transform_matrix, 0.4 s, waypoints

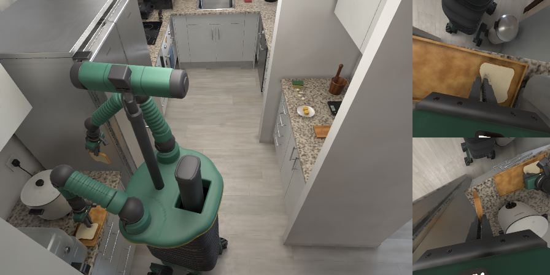R 465 -112 1227, 29 0 -96, 0 100 0, 6. L 453 187 933, -2 15 -99, -17 97 16, 8. Base. Camera -437 588 2352, 22 -63 -74, -96 -27 -5
right matrix: -0.956 0.000 0.294 0.465 0.001 1.000 0.003 -0.112 -0.294 0.003 -0.956 1.227; gripper: 0.006
left matrix: -0.985 -0.172 -0.025 0.453 -0.174 0.973 0.154 0.187 -0.002 0.156 -0.988 0.933; gripper: 0.008
base: 0.000 0.000 0.000

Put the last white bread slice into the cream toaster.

right gripper: 0.008
left matrix: -0.985 -0.172 -0.029 0.454 -0.174 0.968 0.182 0.185 -0.003 0.184 -0.983 0.940
base: 0.001 0.000 0.000
